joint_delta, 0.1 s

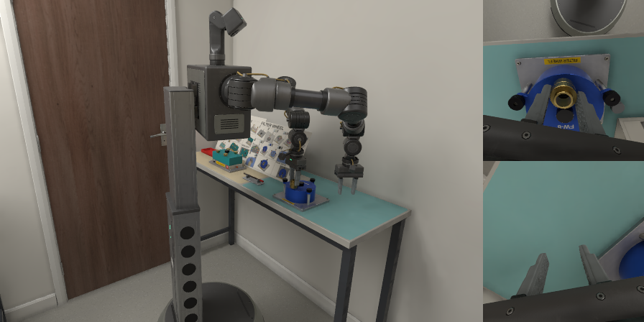R joints 87 22 -120 78 -59 3 76, 569 -236 90, -1 -1 -100, -95 31 0, 47. L joints 88 -19 -119 88 -61 -1 -162, 388 -91 105, 0 0 -100, -1 100 0, 37. Torso joints 904. Base. Camera -313 -1297 639, 33 89 -30, 94 -34 1

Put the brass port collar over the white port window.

R500500500500500500500500 L475512534491460478710515 B500500500
